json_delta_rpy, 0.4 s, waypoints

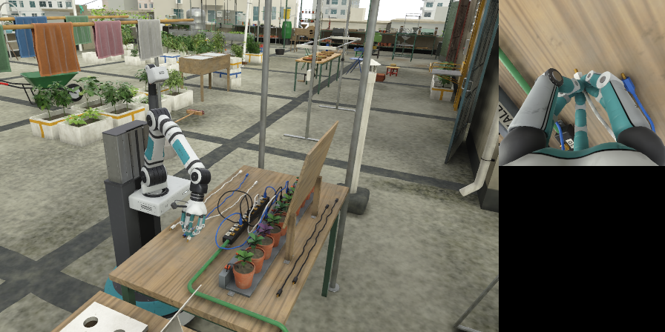R 493 -306 65, 0 -37 -93, 0 93 -37, 4, tips 0 -7 138, 10 -5 145, 10 7 143, -9 8 143, -9 -4 145. Base. Camera 1269 -1428 983, -38 83 -40, 91 42 3

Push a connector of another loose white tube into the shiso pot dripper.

{"arm": {"position": {"x": 2.1, "y": -0.2, "z": 7.4}, "rotation": {"roll": 0.3, "pitch": -0.3, "yaw": -0.8}, "grip": 0.20, "thumb": {"thumb_x": 0.0, "thumb_y": 19.6, "thumb_z": -17.8}, "index": {"index_x": -43.1, "index_y": 15.0, "index_z": -51.0}, "middle": {"middle_x": -27.3, "middle_y": -30.6, "middle_z": -43.9}, "ring": {"ring_x": 25.9, "ring_y": -30.8, "ring_z": -42.9}, "little": {"little_x": 42.7, "little_y": 15.6, "little_z": -51.8}}, "base": {"forward": -0.1, "left": 0.0, "turn_left": 0.0}}
